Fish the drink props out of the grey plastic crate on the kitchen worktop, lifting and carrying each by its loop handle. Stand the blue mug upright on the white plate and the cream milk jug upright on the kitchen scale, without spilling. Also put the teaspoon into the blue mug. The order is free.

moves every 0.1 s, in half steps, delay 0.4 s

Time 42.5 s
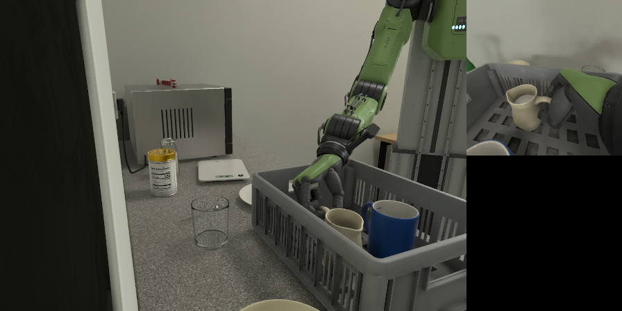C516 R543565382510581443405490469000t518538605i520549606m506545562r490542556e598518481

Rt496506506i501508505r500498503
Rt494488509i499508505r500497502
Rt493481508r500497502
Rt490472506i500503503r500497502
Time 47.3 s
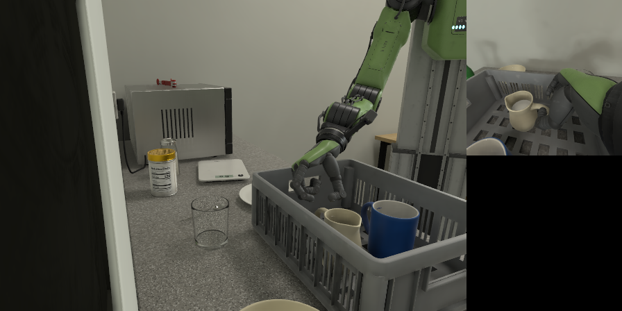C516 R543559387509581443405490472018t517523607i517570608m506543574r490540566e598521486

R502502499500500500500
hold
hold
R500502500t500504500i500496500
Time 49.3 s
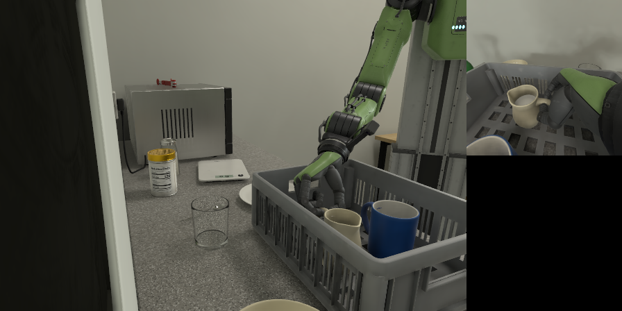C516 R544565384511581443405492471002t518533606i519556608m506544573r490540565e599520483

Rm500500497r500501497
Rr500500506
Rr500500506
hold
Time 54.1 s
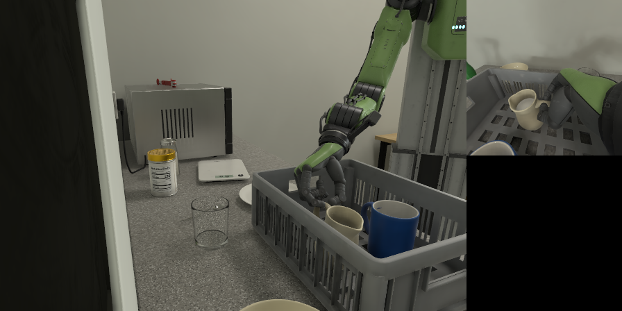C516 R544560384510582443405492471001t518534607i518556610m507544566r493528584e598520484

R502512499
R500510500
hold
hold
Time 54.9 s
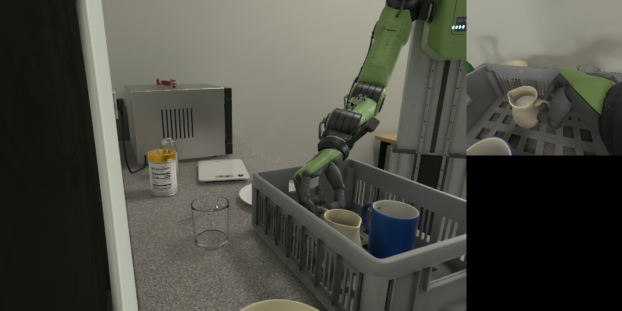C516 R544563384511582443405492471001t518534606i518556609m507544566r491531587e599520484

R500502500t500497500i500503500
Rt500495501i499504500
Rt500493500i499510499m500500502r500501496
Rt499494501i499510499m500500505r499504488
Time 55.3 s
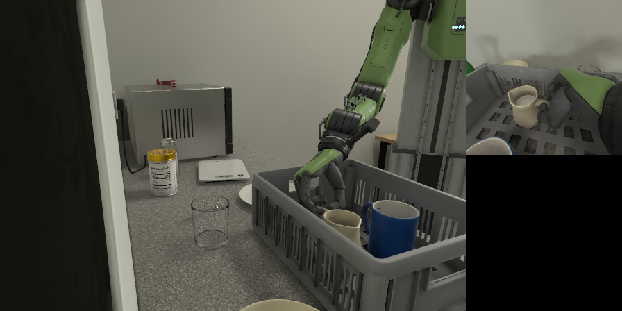C516 R544563384511581443405492471002t518534606i518557609m507544566r491531587e599520483

Rt499498500i499506499m500500506r499504487
Rm500500505r499505490
Rr500505492
Rt500500499
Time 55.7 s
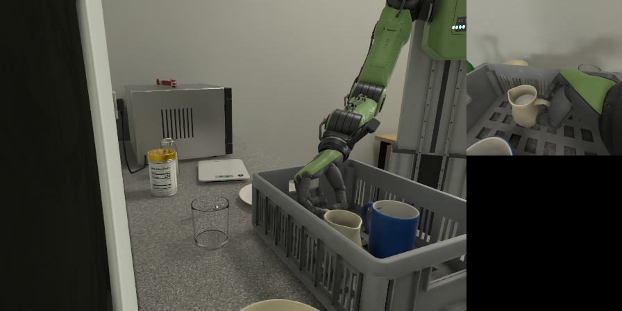C516 R544563384511582443405492471012t518527607i517564609m507544567r491531584e599520483

Rm500500501r500503496
hold
hold
R500502497502502496500
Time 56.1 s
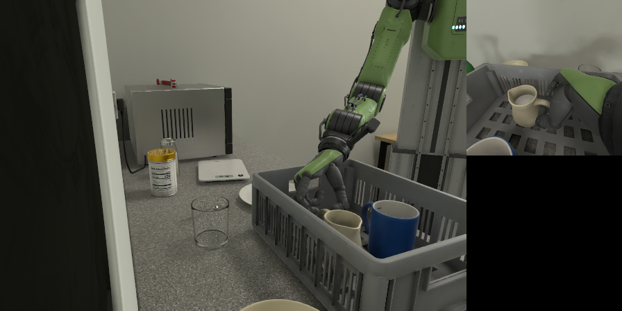C516 R544563384511582443405492471015t517526607i517568608m507543573r490538569e599520483

R501502494502504493500
R504502492501504492500
R503504495502504493500
R503502498
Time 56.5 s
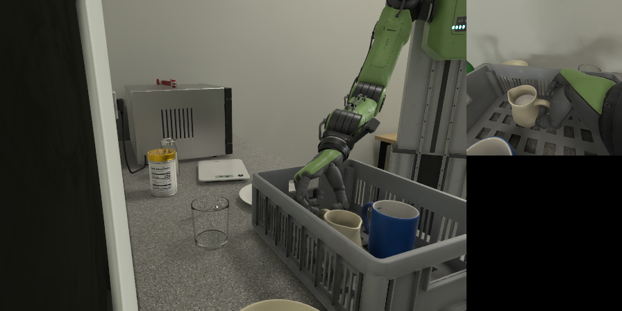C516 R544563384511582443405492471015t517526606i517568608m506543574r490540566e598519483

hold
hold
R500500500
Rt500504500i501495499
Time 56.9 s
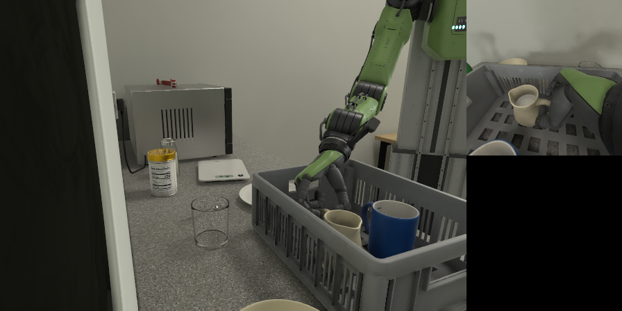C516 R545564383513582444403498474015t517526606i517568608m506543574r490540566e598518481

R500502500t500505500
R500504500i501495500
R500504500i500495500
Rt500501500i500495500
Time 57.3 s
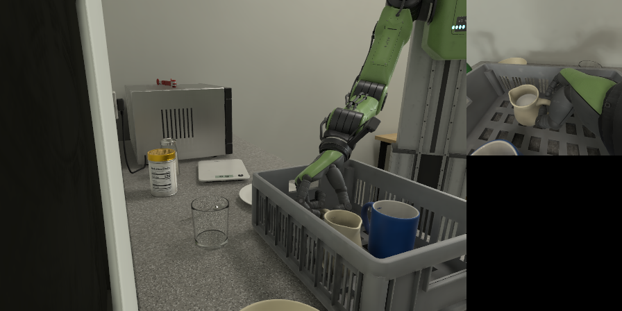C516 R545564383513582444403498474015t517526606i517568608m506543574r490540566e598518481

Rt500502500i500495500
Rt500503500i501495500
Rt500504500i501495500
Rt500499500i500499500
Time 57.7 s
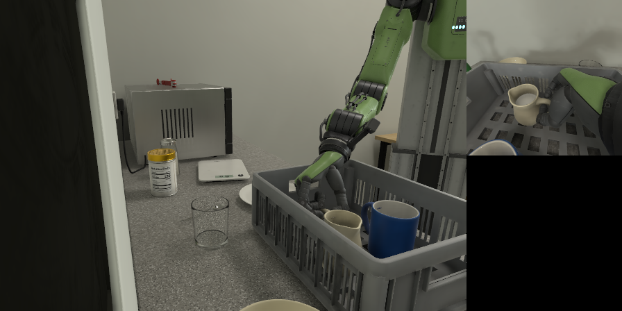C516 R545565383513582444403498474006t517531606i518561608m507543574r490540566e598518481

Rt501508495i501492494m500500499r500500498
Rt502518490i503484488m500500497r500500497
Rt503524485i505479484m500500497r500500497
Rt503522486i505480485m500500497r500500497
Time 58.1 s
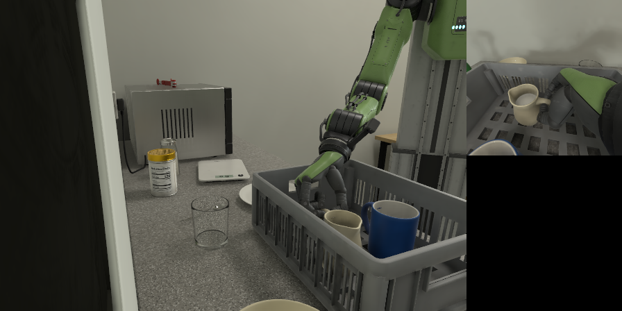C516 R545564383513582444403498474003t517532607i519557609m507543574r490540566e598518481

Rt503519489i504481488m500500497r500500497
Rt502515492i503485491m500500497r500500497
Rt502510495i502489494m500500497r500500497
Ri502489494m500500497r500501497
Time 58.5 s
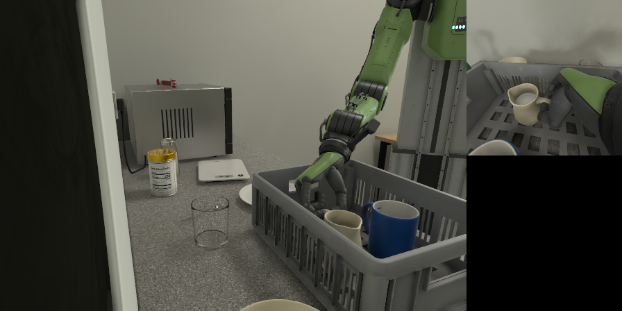C516 R545565383514582444403498474000t517535605i519556607m507543571r490540563e598518481

Rm500500497r500501497
hold
Rm500501497r499501499
R503500498
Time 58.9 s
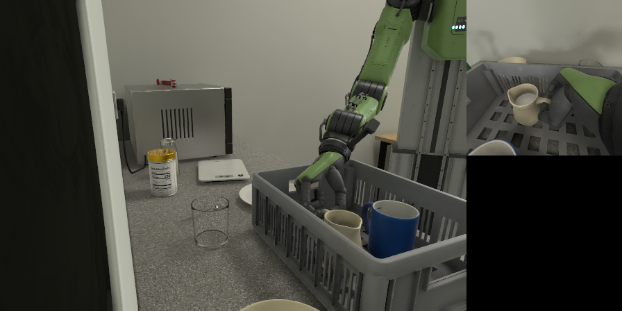C516 R544565383513582444403498474000t517535606i519556608m507544567r490541558e598518481

hold
Rr500501499
hold
hold
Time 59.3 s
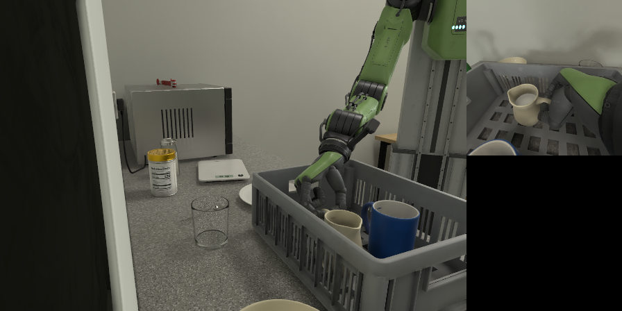C516 R545565383513582444403498474001t517535606i519556608m507544564r490542556e598518481

Rr500499508
hold
Rr500499507
Rr500498505
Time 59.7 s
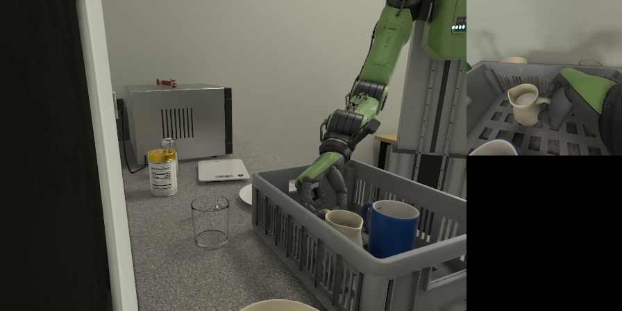C516 R545565383514582444404498474001t517535606i519556608m507545563r490543556e599518481

Rr500497504
Rr500497504
Rr501497504
hold
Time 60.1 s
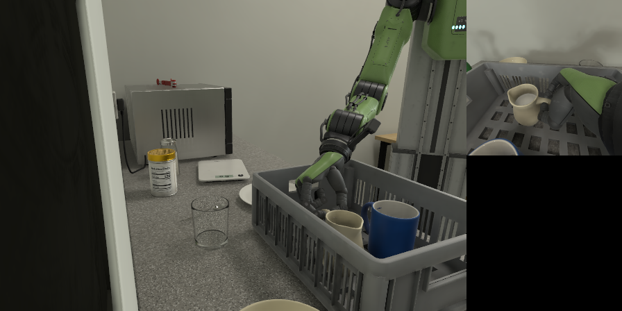C516 R545565383514582444404498474001t517535606i519556608m507545563r490541565e599518481

hold
hold
hold
hold
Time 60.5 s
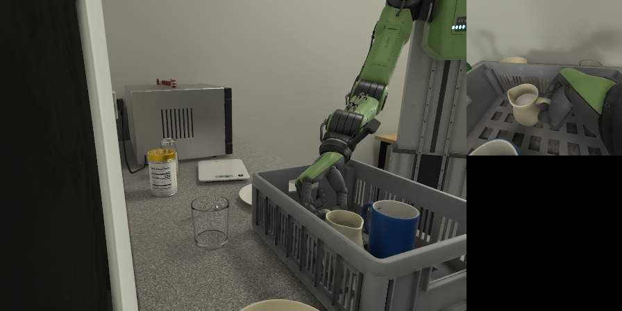C516 R545565383514582444404498474001t517535606i519556608m507545563r490537570e599518481

R497500500
hold
hold
R500500500
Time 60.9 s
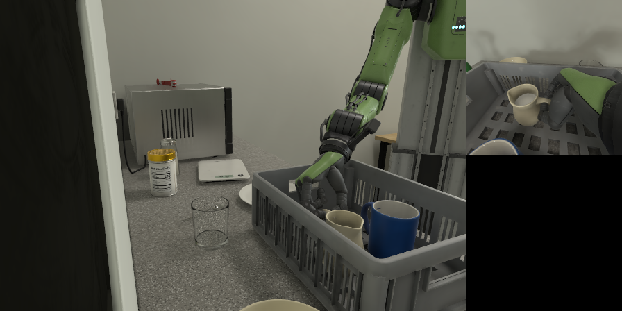C516 R545565383514582444404498474001t517535606i519556608m507545563r491537570e599518481

Rr500497505
hold
Rr500498505
Rr500498505
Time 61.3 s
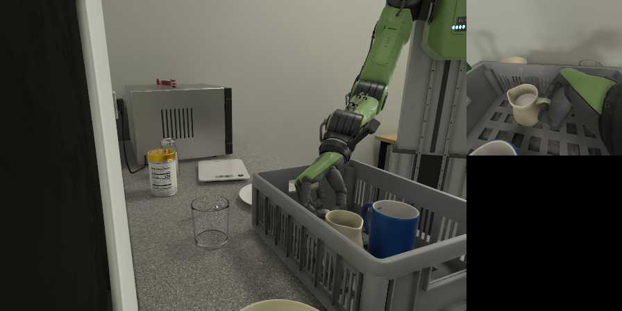C516 R545565383513582444404498474001t517534606i519556608m507545563r491537570e598518481

Rr500498505
Rr500498505
Rr500499505
hold
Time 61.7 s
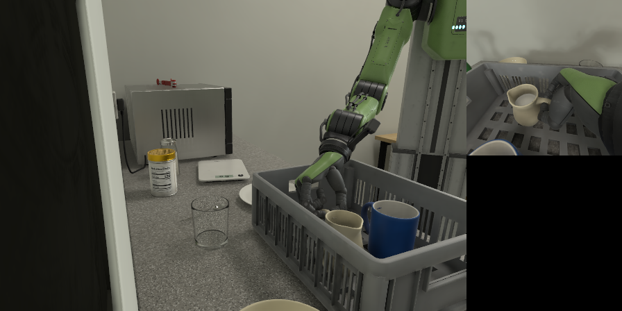C516 R545565383513582444404498474001t517534606i519556608m507545563r491534576e598518481

hold
Rr500500505
Rr500500506
Rr500501507
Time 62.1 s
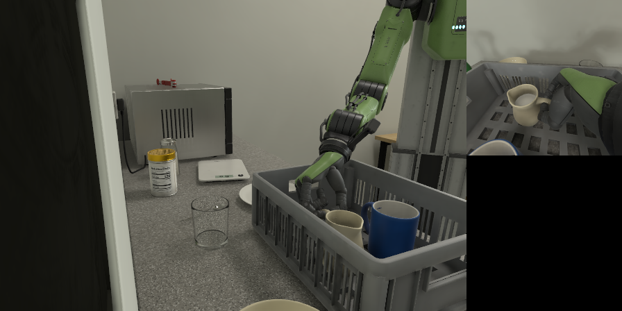C516 R545565383513582444404498474001t517534606i519556608m507545563r491531583e598518481

Rr500502507
R502498499r500503506
R502494499r500504504
R502488499499502498500
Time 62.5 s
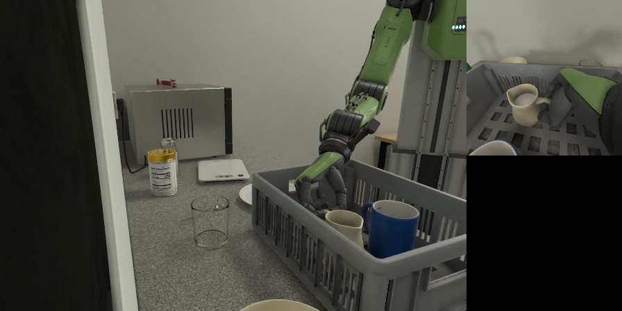C516 R544565383513582444403498474001t517534606i519556608m507545563r491530587e598518481

R502484499
R502480499
R503480500
R503478500
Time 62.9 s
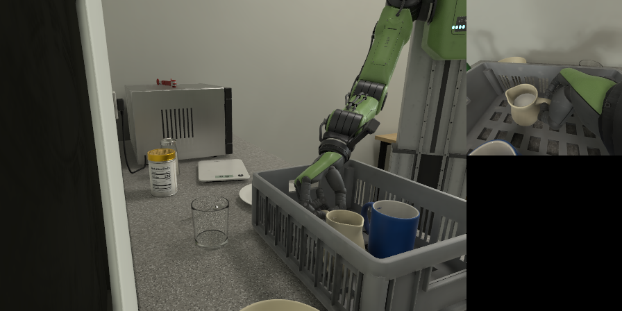C516 R544564383514582445403499474001t516534607i519556609m507545563r491531589e598518481

hold
hold
hold
R504496499
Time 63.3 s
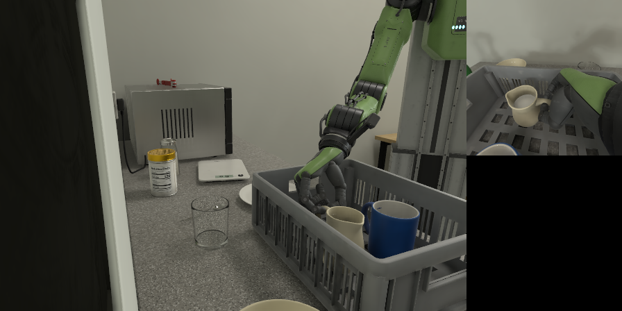C516 R544561383513582444403499475001t516534607i519556609m507545563r492531589e598518481

hold
R504494499
R503480500499502498500
R502462499
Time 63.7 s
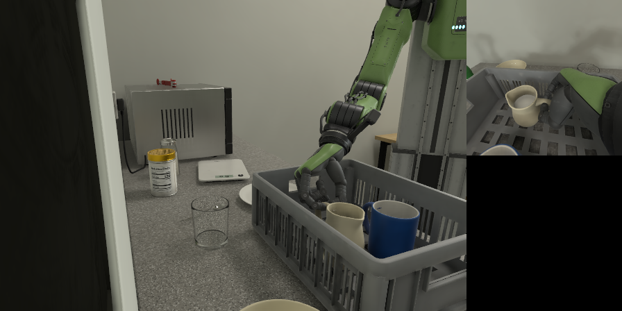C516 R544560383513582445403499475001t516534607i519556609m507545563r492531589e598518481

R502444499500504497500
R502432499502504496500
R502418499502506496500
R497410502501508494500
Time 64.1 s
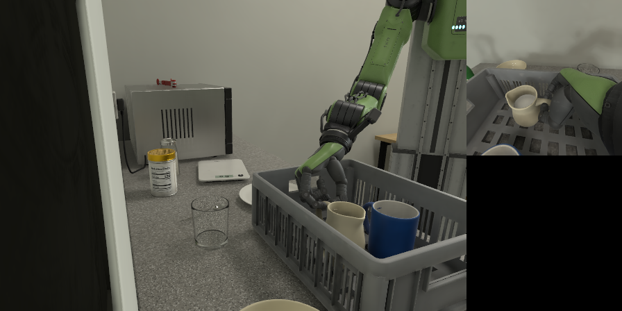C516 R544557383513582444403499476001t516534607i519556609m507545563r491531589e598518481

R481406518500514497500
R460410536499518498500
R443428557499524498500
R435448573499528498500
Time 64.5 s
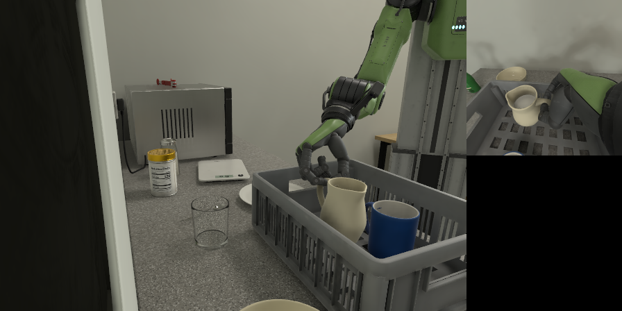C516 R544544383513583445402502479001t516534607i519556609m507545563r491531589e596516480

R431468584500530500500
R432482589500532500500
R432488591499534498500
R433492593499536498500
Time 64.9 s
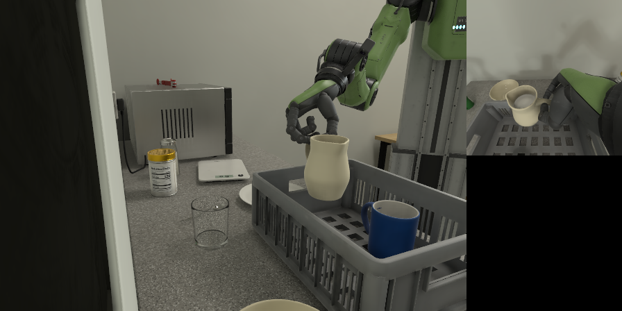C516 R534528392506583444400503494001t516534607i519556609m507545563r491531589e587513484

R436492596500536500500
R438494596500538500500
R441494597498538501500
R446494596498540501500
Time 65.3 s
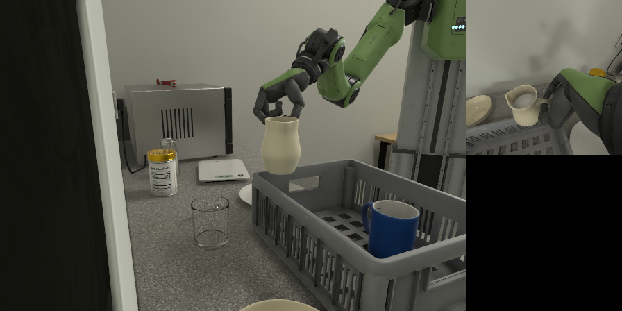C516 R519524410492583444402503518001t516534607i519556609m507545563r491531589e579511496

R451494594500540500500
R456494590499540498500
R461496589500540500500
R465496586500540500500
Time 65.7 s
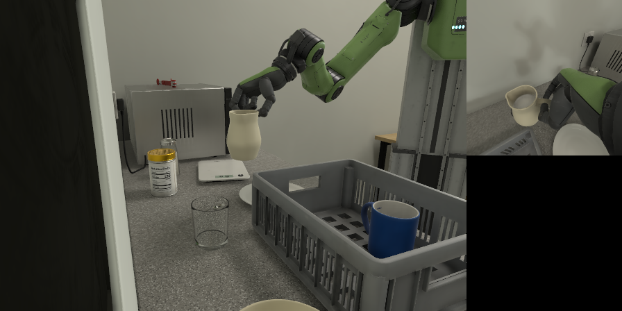C516 R504524432476583449412503547001t516534607i519556609m507545563r491531589e572508508

R468496583500540500500
R473496579500540500500
R476498577500540500500
R481498576500542500500
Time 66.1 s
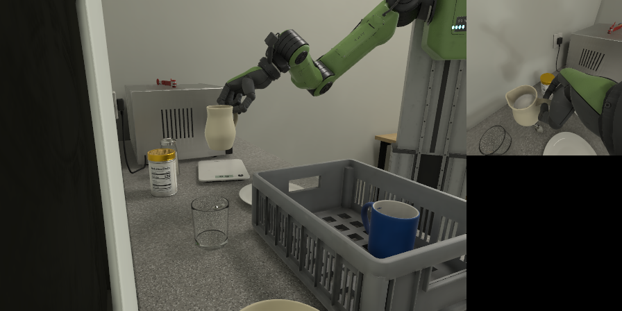C516 R496523449464583457427503568001t516534607i519556609m507545563r491531589e567503515

R484498574498542501500
R487500571498540501500
R490502569500540500500
R493504566500540500500
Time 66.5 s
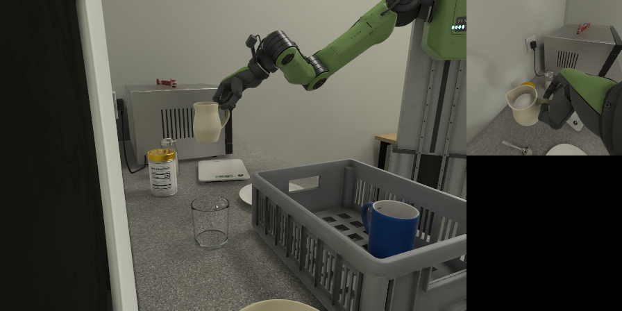C516 R490524465454583469449503586001t516534607i519556609m507545563r491531589e564500519

R495506562500540500500
R497508561498540501500
R501514560498540501500
R506522556498540501500
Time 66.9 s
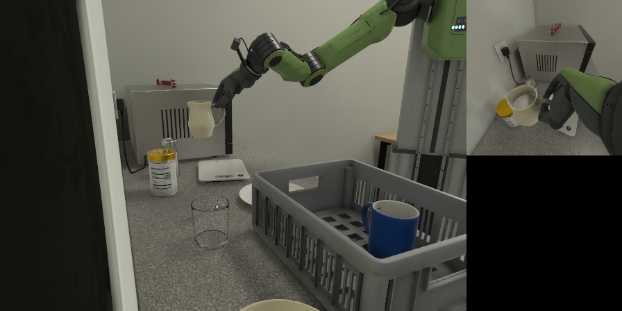C516 R486525480447583484476503597001t516534607i519556609m507545563r491531589e563497520

R512536551499540498500
R517546548499540498500
R523556543500540500500
R528560539498538501500
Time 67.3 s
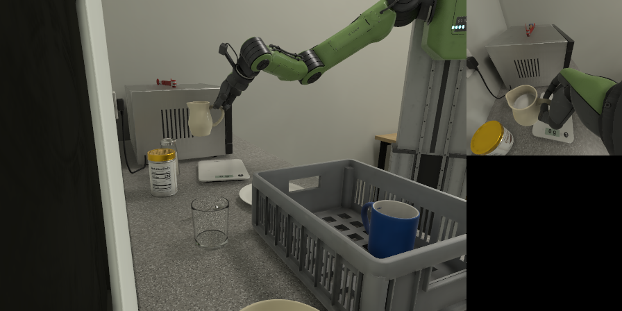C516 R485528493444583500505503600001t516534607i519556609m507545563r491531589e562496519

R533564533500534500500e511516481
R533562530502530499500e509524483
R531562524503520495500
R523550520502510493500
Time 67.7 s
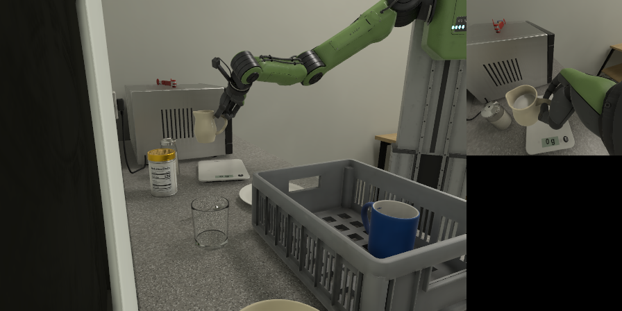C516 R488539503447584516534504594001t516534607i519556609m507545563r491531589e563497515

R520546515502500493500r499499496
R513536510501494494500r499498494
R508530507500492497500r498497493
R502528506499492498500
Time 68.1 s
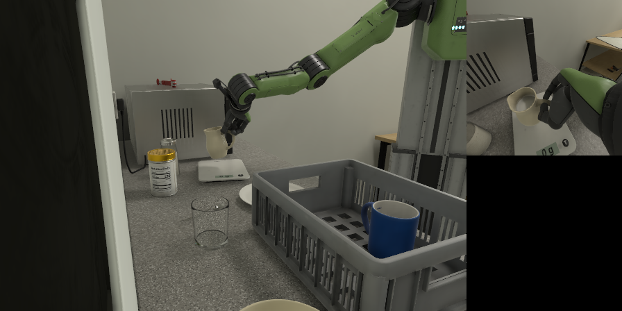C516 R495554510454585527551500586002t517534607i518557610m507545563r491532590e565501512

R497528505499492498500r500500501
R495526507r501501504
R498514504499496498500
hold
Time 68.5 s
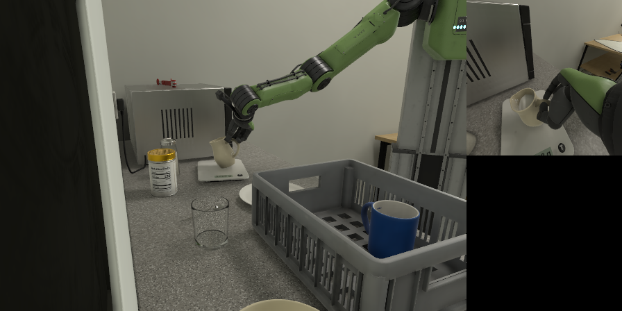C516 R498558511455585526548499588001t519534606i518557608m507545563r490529583e567502513

hold
hold
R500498500
hold
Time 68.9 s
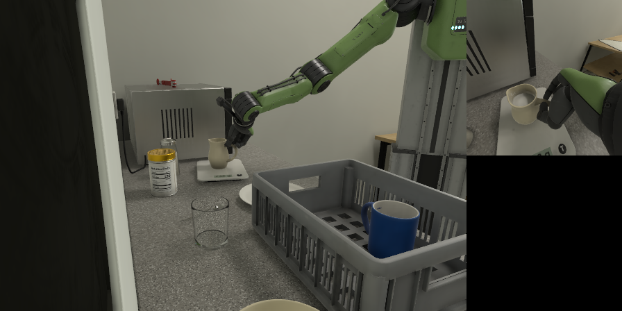C516 R497562512455586524545499589001t519534606i518557608m507545563r490530586e567504513

hold
hold
hold
hold
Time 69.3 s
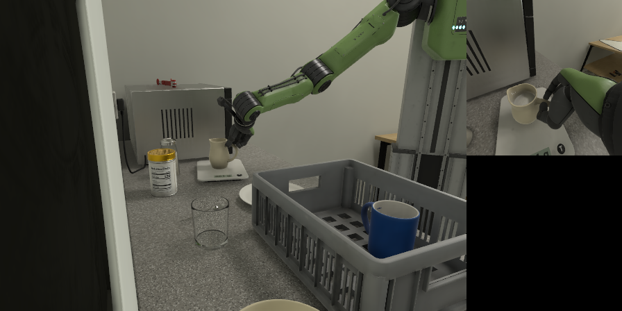C516 R497562512455586524545499589001t519534606i518557608m507545563r490530586e567504513

hold
hold
hold
R498502501500500500500t500509496i502491495r500501501
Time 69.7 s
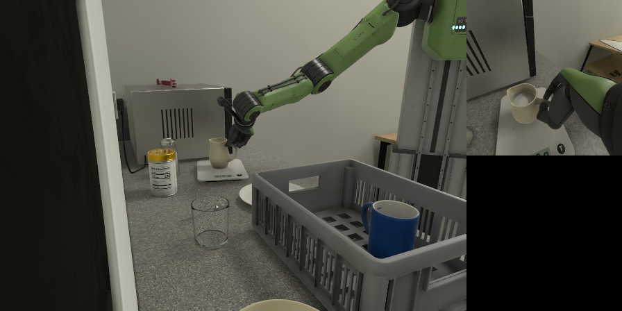C516 R497562512455586524545499589001t519534606i518557608m507545563r490530586e567504513

Rt500503498i501496498
Rt500499500i500501500r500499500
Rt500498500i500502500r500499499
Rt500496500i499503500
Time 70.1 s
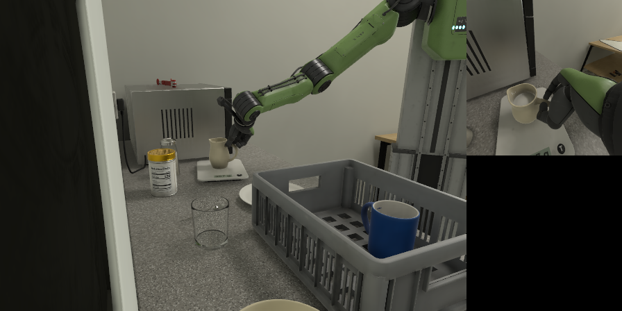C516 R497562512455586524545499589001t519534606i518557608m507545563r490530586e567504513

Rt500495502i499504500
Rt498490500i498512499m500499505r500503492
Rt498489499i499514499m500499506r500506485
Rt498492499i499511499m500500506r500507486
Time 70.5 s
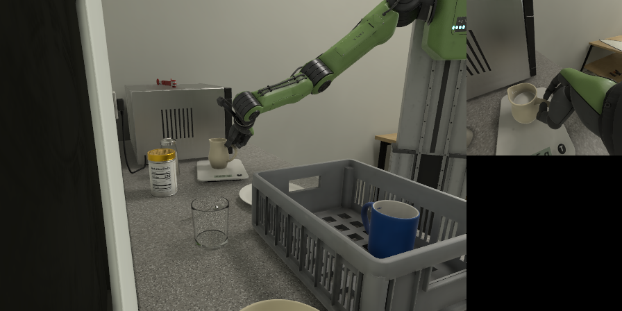C516 R497562512455586524545499589004t519533606i519559609m507545563r490530586e567504513

Rm500500506r500504493
Rm499500505r500504496
Rr500503496
Rm500500502
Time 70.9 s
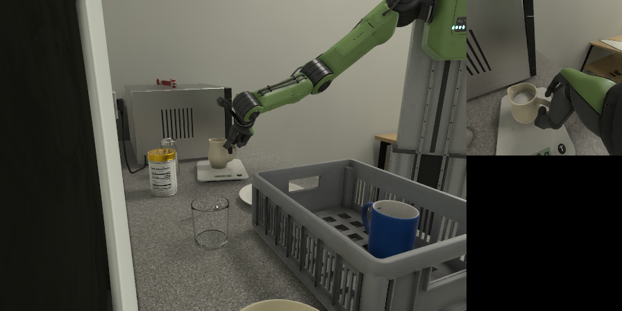C516 R497562512455586524545499589023t517521606i517573608m507544569r490535572e567504513

hold
hold
R506482498503502500500t500502500
R509466493504504499500t500506499i501494498m500500499r500501499
